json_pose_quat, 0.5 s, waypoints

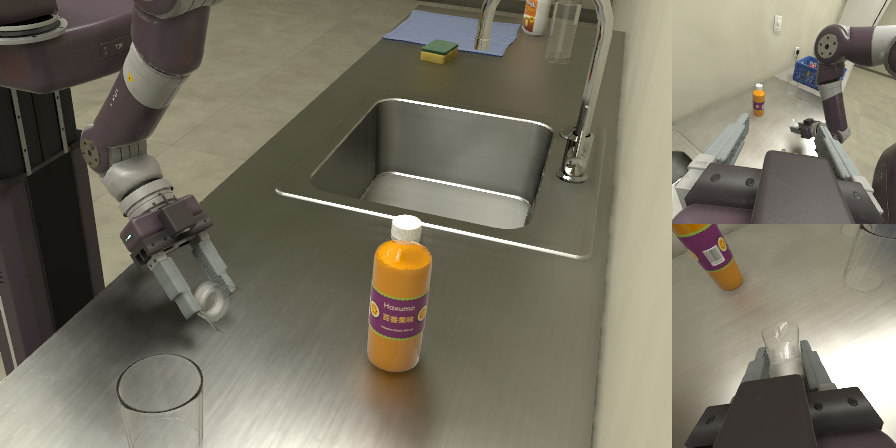R 385 -298 35, 70 -27 -66, -36 -93 0, 46. L 337 9 349, 45 -85 -29, -89 -46 -1, 94. Camera 761 -934 578, -27 81 -51, 94 34 4
{"right": {"position": [0.385, -0.298, 0.035], "rotation": [0.077, 0.894, -0.167, 0.408], "gripper": 0.046}, "left": {"position": [0.337, 0.009, 0.349], "rotation": [0.305, 0.687, -0.418, 0.510], "gripper": 0.094}}

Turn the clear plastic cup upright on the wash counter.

{"right": {"position": [0.389, -0.287, 0.069], "rotation": [0.026, 0.981, -0.152, 0.117], "gripper": 0.043}, "left": {"rotation": [0.305, 0.686, -0.418, 0.511]}}
